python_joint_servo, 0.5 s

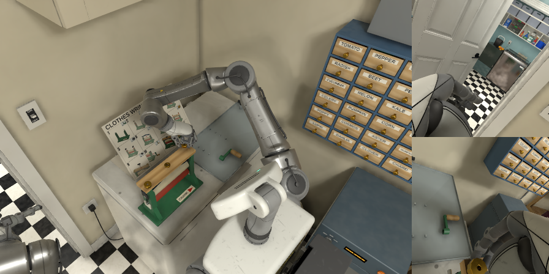R joints 122 46 -117 88 -55 105 -7, 532 -165 247, 0 0 -100, -57 -82 0, 19, tips 16 33 134, 26 69 135, 6 68 135, -11 45 62. L joints 31 52 22 129 51 -94 99, 606 422 376, 62 -65 -44, -69 -72 7, 104, tips 9 10 133, 25 -112 135, 6 -113 135, -11 -113 131. Torso joints 679. Base. Camera -74 334 1124, 47 -49 -73, -71 -70 1
right.servo_j([2.128, 0.794, -2.043, 1.533, -0.955, 1.831, -0.123])
right.gripper.move(0.019)
right.move_thumb(0.016, 0.033, 0.134)
right.move_index(0.026, 0.069, 0.135)
right.move_middle(0.006, 0.068, 0.135)
right.move_ring(-0.011, 0.045, 0.062)
left.servo_j([0.537, 0.902, 0.382, 2.253, 0.897, -1.634, 1.720])
left.gripper.move(0.104)
left.move_thumb(0.009, 0.010, 0.133)
left.move_index(0.025, -0.112, 0.135)
left.move_middle(0.006, -0.113, 0.135)
left.move_ring(-0.011, -0.113, 0.131)
torso.move(0.679)
base.move(0.000, 0.000, 0.000)

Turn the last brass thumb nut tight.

right.servo_j([2.059, 0.905, -2.153, 1.450, -0.468, 1.677, 0.660])
right.gripper.move(0.004)
right.move_thumb(0.016, 0.051, 0.128)
right.move_index(0.024, 0.058, 0.132)
right.move_middle(0.007, 0.062, 0.132)
right.move_ring(-0.011, 0.046, 0.060)
left.servo_j([0.536, 0.902, 0.387, 2.254, 0.901, -1.634, 1.719])
